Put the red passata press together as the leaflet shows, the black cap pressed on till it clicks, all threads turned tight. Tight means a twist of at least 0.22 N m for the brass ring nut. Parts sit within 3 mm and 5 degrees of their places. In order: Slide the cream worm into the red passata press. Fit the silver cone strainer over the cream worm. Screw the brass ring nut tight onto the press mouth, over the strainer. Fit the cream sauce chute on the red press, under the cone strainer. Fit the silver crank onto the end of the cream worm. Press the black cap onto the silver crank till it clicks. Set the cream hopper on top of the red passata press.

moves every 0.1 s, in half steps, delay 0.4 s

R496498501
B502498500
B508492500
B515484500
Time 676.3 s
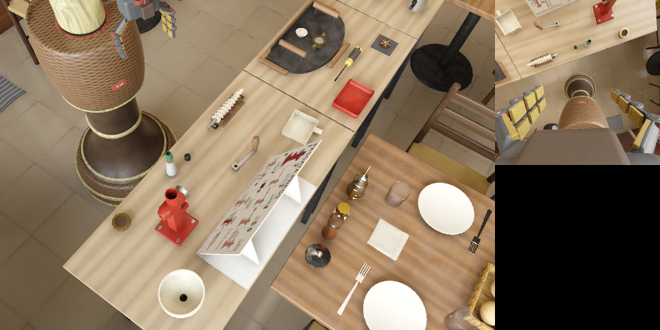C561 R441723466500600499423500436132e374619539

B523477500
B529470500
B534465500
B538461499
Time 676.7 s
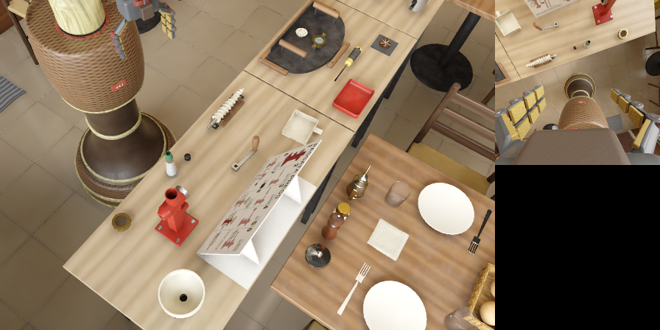C561 R441723464500600499423499436132e374619537

B540459499
B541459500
B540460500
R498496504 B537463500
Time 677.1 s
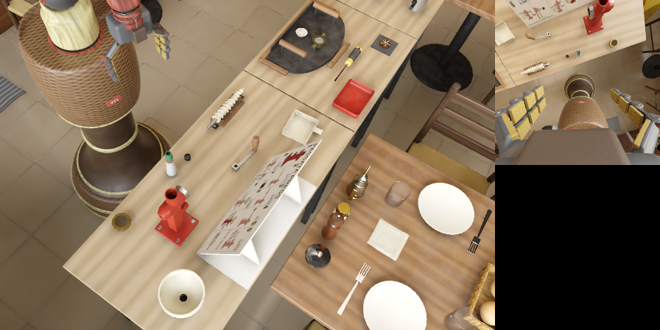C561 R438723443500600500423500437132e372619520

B532467500
B526473499
B520480499
B513487500
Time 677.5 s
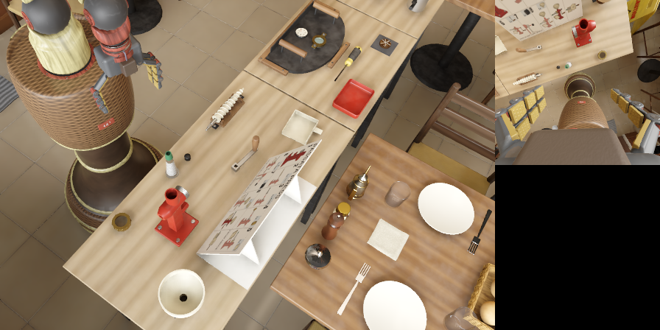C561 R436723419500600500423500437132e370619495

hold
hold
hold
hold
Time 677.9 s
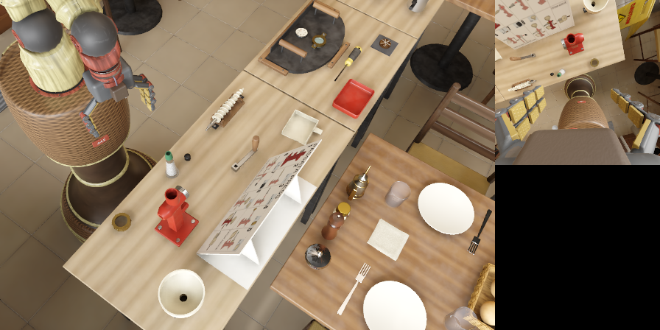C561 R434723403500600500423500437132e367619479

hold
hold
hold
hold
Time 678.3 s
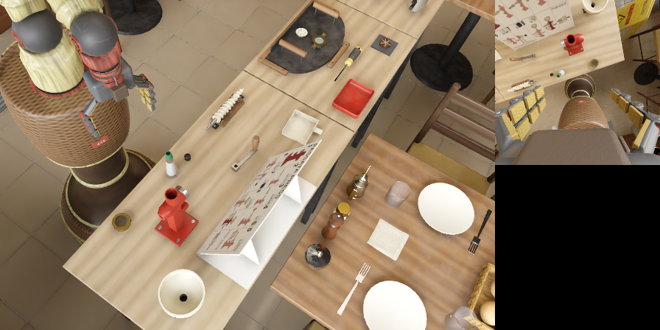C561 R434723404500600499423500437132e367619477

hold
R503504512500502500460
R513516523500506500460
R528532544500512500460
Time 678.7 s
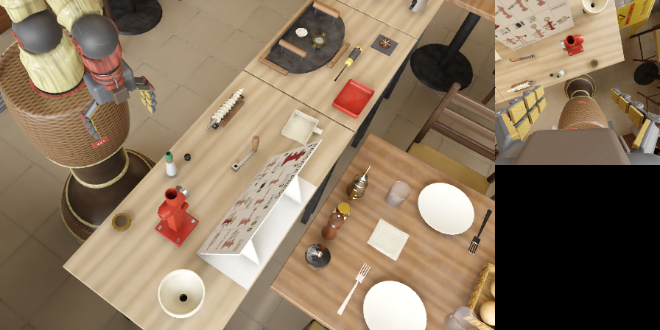C561 R434723403500600500423500437132e368619476

R540542562500518500500
R549550578500522500460
R552556583501526497460
R555558584501528497460
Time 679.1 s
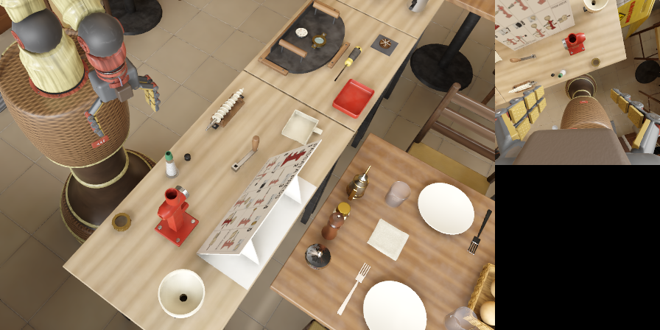C561 R437726407500600499421499439130e368619477

R555558584501528497460
R555558584501530497460
R553558585502532496500
R553558585502532496500
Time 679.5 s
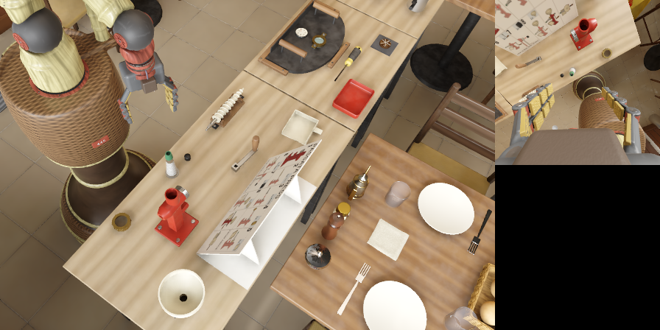C561 R448738423499600499411499455098e371620476

R555556584501534497500
R555556584501534497500
R555558584502534496500
R555558584502534496500
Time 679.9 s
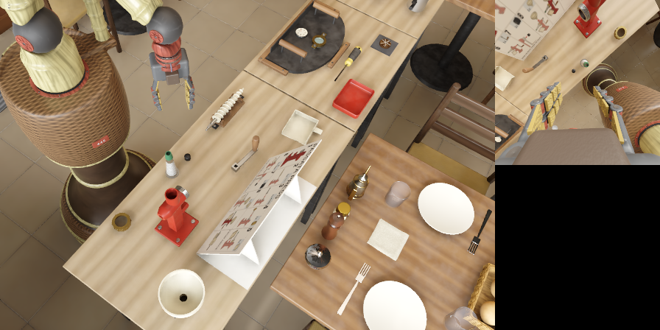C561 R461751442499600499403499476066e380622475

R555556584501532497500
R555558584502532499500
R555558584503532498500
R555558584502530496500
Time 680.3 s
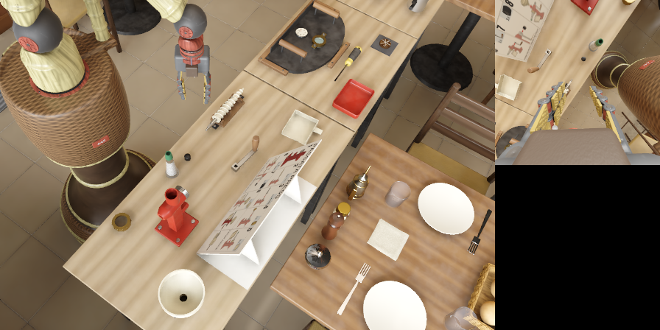C561 R474765460499600499400499502054e394626476

R554560582502528496500
R552564580501528497500
R551564574501526497500
R539560560502520496500
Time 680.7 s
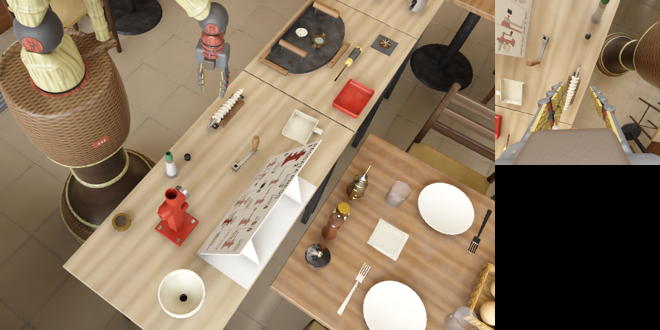C561 R486778478499600499403499525054e410634480

R526552540502514496500
R512538518501508497500
R501526504502504499500
R497514499
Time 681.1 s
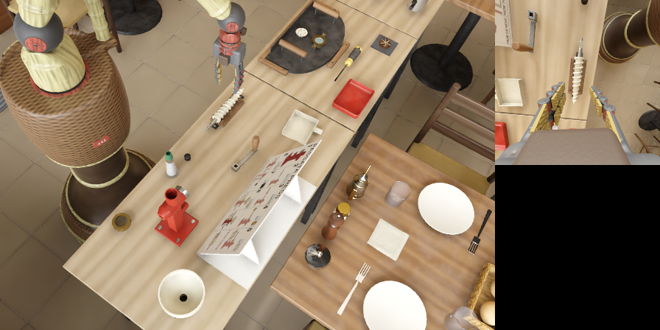C561 R498792495499600499410500544054e426644488

R497506499
hold
hold
R498496501
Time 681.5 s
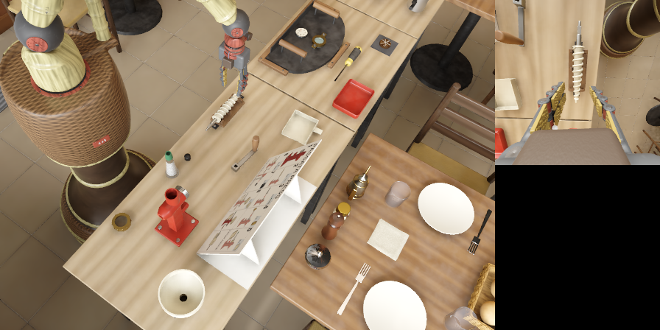C561 R500801499499600500413500549054e433650491

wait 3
R497494499
R496492501
hold
R496496501
hold
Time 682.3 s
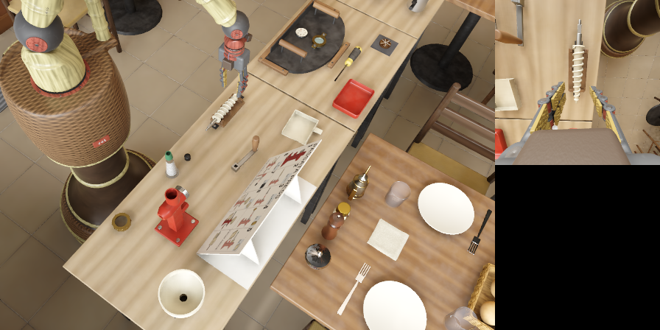C561 R501801499500600500413500549054e434651491

hold
R497508499
R497522499
R498544501
R499560503501500497500
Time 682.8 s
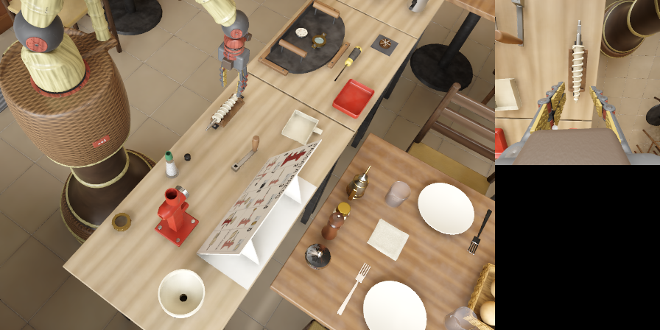C561 R500801499500600500413500549054e433651491

R497562502
R496550501
R497534499
R496522498
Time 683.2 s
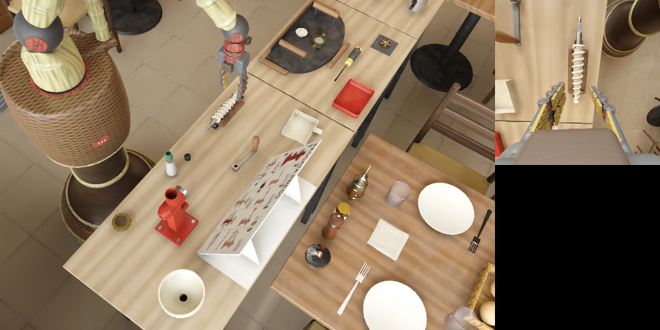C561 R501806499500600500413500549054e437654491

R497508499
hold
hold
R496496501500500500460
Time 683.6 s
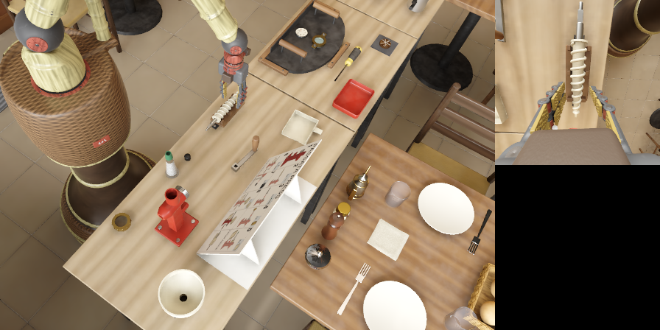C561 R501819499500600500413500549054e442662492

hold
hold
hold
hold
hold
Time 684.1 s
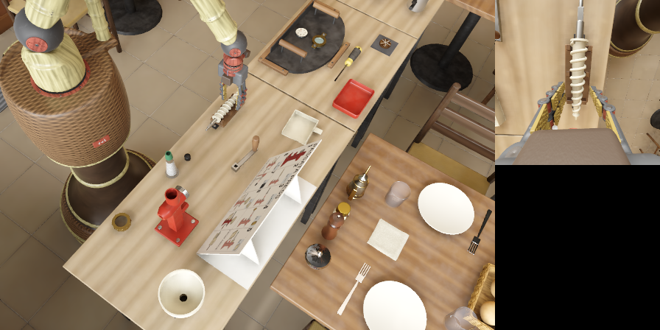C561 R501820499501600500413500549054e443663492

hold
hold
hold
hold
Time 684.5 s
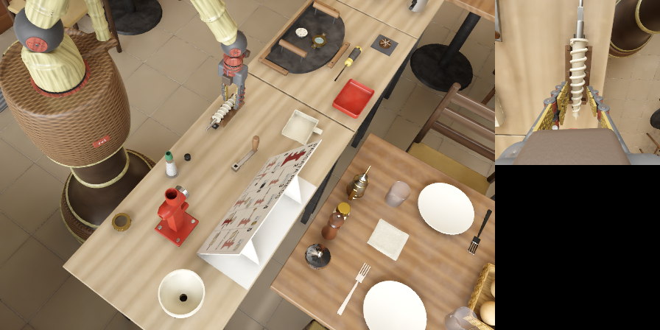C561 R501820499501600500413500549035e443663492

hold
R498488501
R498476501
R497456499
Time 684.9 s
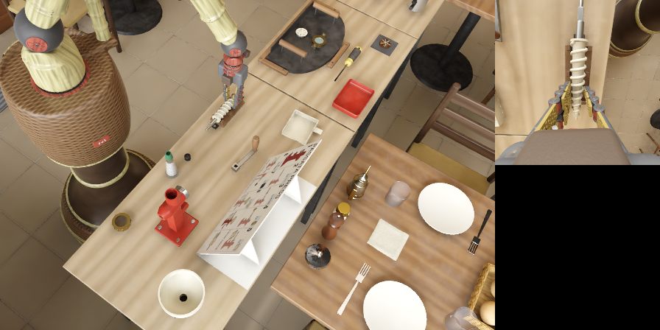C561 R501820499501600500413500549028e443663492

R497444499
R498450501
R497468499
R498484501
hold
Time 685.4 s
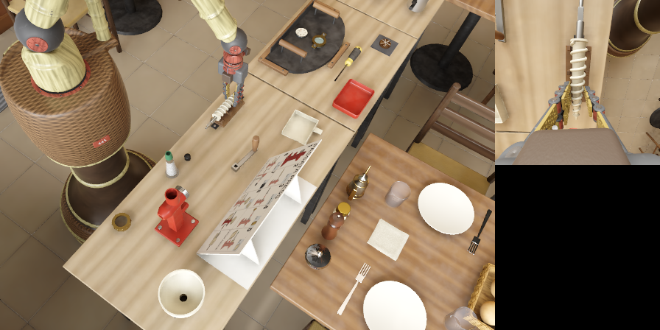C561 R501816499501600500413501549028e441660492

hold
hold
R496486493
R496478486
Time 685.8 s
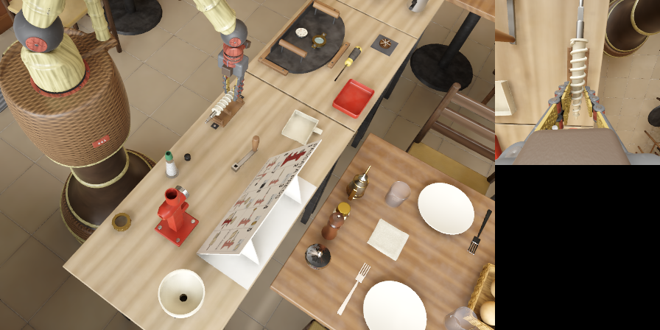C561 R501809499501600500413501549028e437655491

R496470462
R495466434
R493462409
R493460395
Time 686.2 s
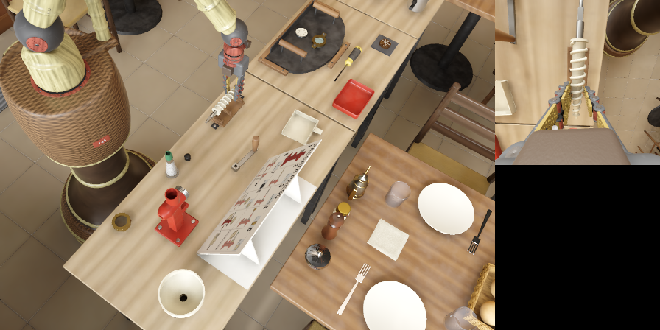C561 R501808498501600500413500549028e437655491

R493460390
R493460390
R491460391
R491462391
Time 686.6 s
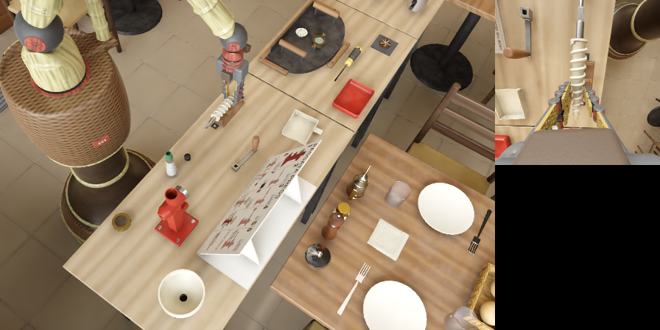C561 R500802485501600501413501549028e433651484

R490462390
R486466390
R478472397
R469478405
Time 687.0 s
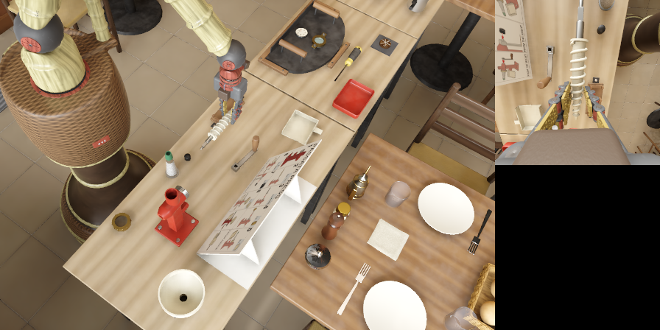C561 R499794461501600501413500549028e428647472

R461484418
R455492427
R453496435
R456496440
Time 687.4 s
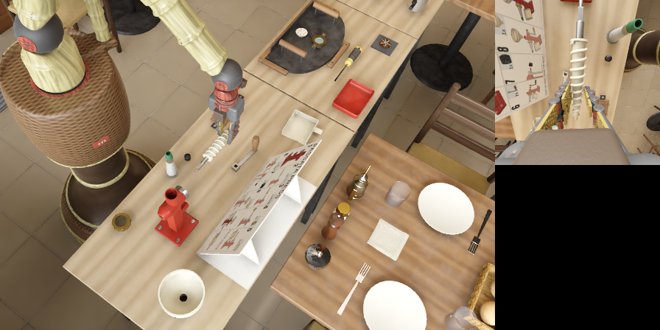C561 R496788437501600501413500549028e424645461

R469496456
R481496474
R491496489
R494496494500500500500
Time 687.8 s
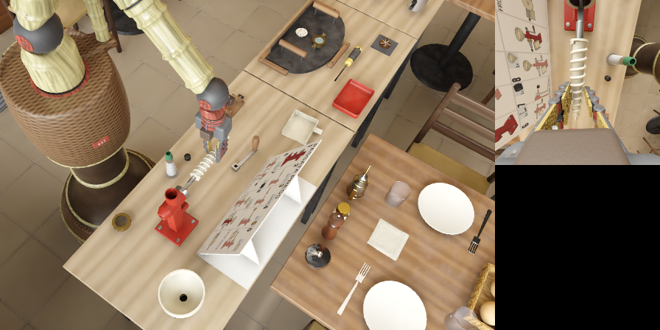C561 R487786421501600501413501549028e419643454

R494496494
hold
hold
hold
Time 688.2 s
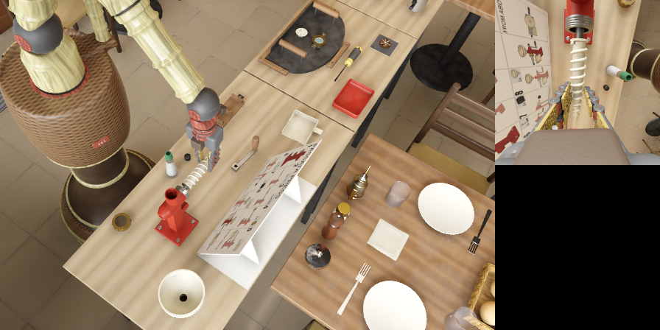C561 R482786414501600500413501549028e417643451

hold
hold
hold
R495494496
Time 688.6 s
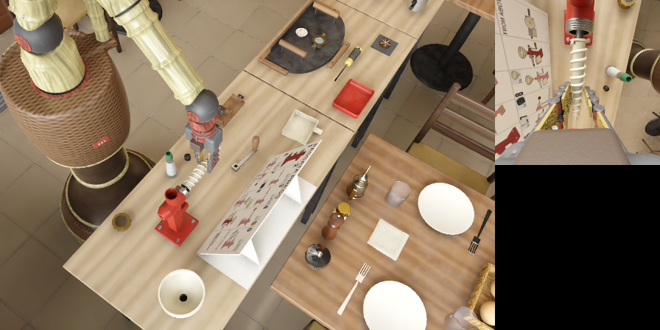C561 R482787413501600501413500549028e417643450

R493494493
R492494491
R492496491
R492496491
R490496492
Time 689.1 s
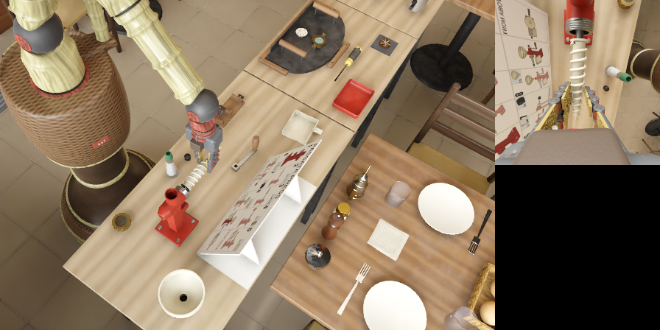C561 R482786413501600500413500549028e416643450

R490496492
R490496492
R491496489
R491496489
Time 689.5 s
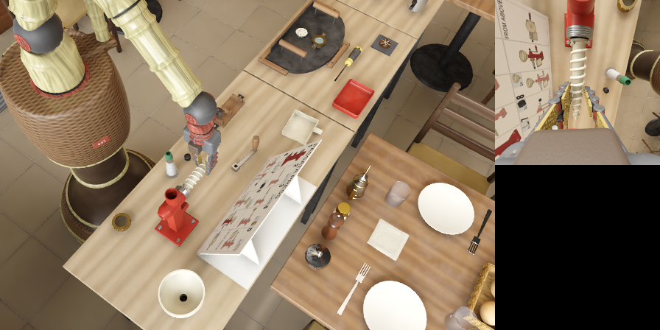C561 R481786411501600501413500549028e416643449

R492496491
R491494494
R490494492
R490496492
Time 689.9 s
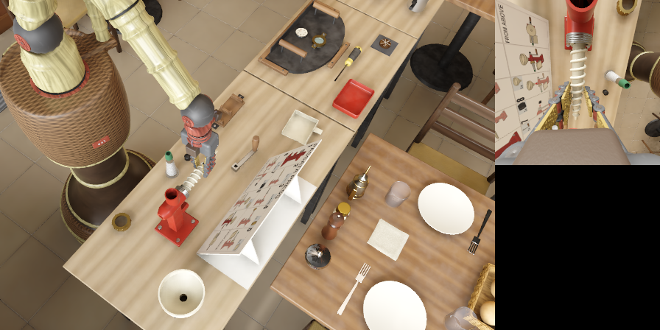C561 R479786409501600500413500549028e415643449

R492496491
R492496491
R492496491
R490496492
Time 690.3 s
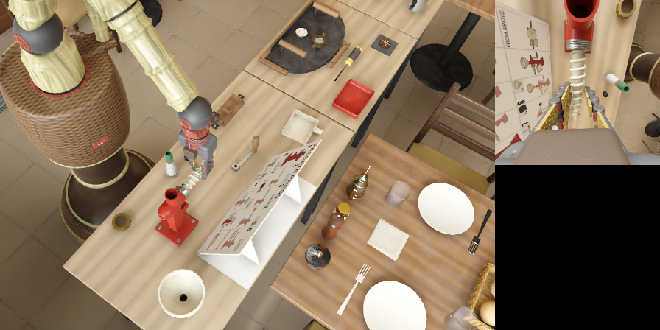C561 R478786407501600500413500549028e415643448

R490496492
R492494491
R492496491
R492496491
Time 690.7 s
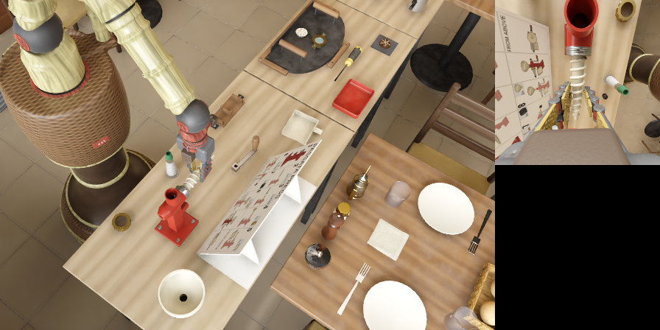C561 R477786405501600501413500549028e414643447

R489496490
R489494490
R490496492
R493496493
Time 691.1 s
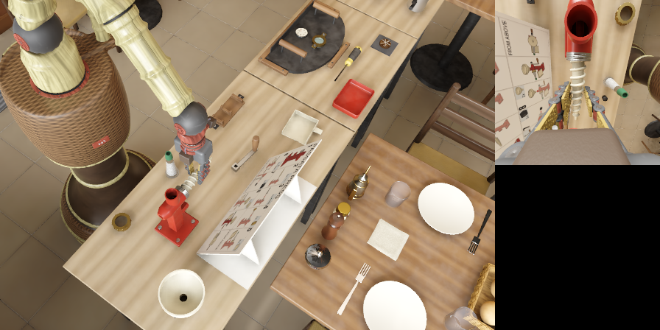C561 R475786403501600501413500549028e413643446

R493496493
R492496491
R489496490
R489494490
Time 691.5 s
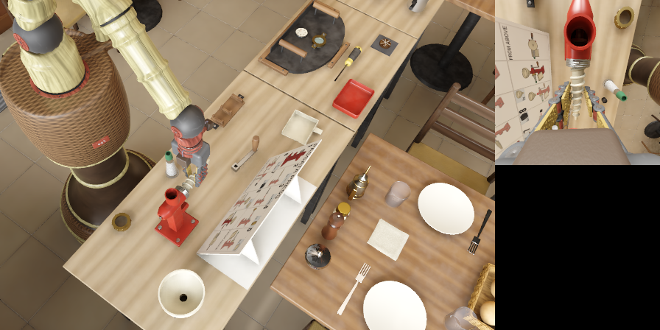C561 R474786401501600501413500549028e413643445

R492494491
R492496491
R492496491
R490496492
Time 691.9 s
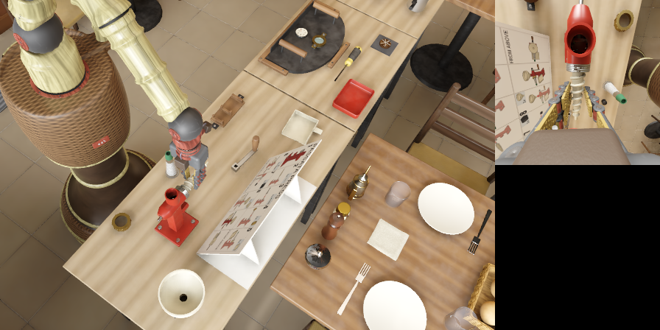C561 R473786399501600500413500549028e412643444

R490496492
R490496492
R492496491
R492496491
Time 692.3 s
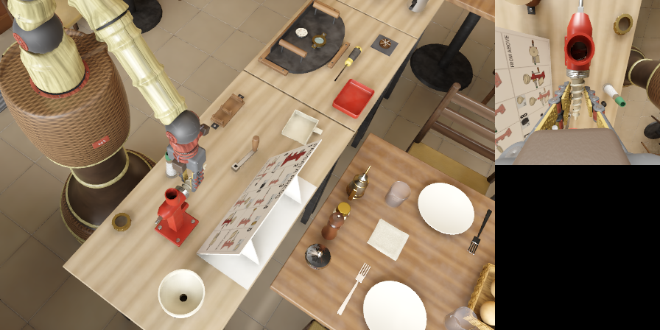C561 R471786397501600501413500549028e412643443

hold
hold
R497496499
hold
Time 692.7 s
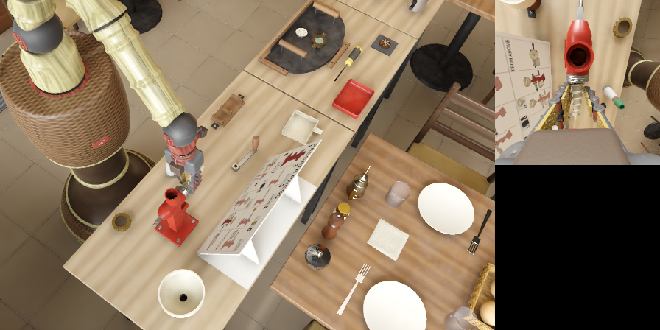C561 R470786395501600501413500549028e411644442

hold
hold
R498496501
hold
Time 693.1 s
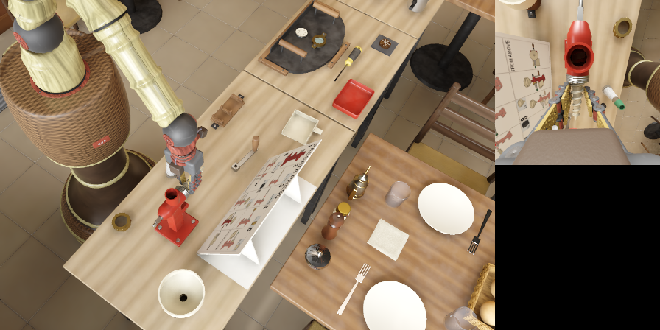C561 R470787395501600500413500549028e411644442

hold
hold
R496496501500500500522
hold
hold
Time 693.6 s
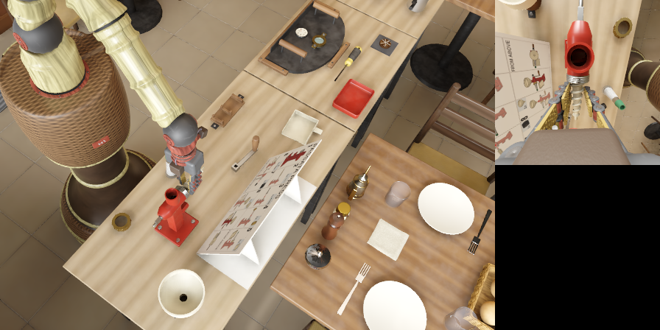C561 R470787395501600500413500549028e411644442

hold
hold
hold
hold
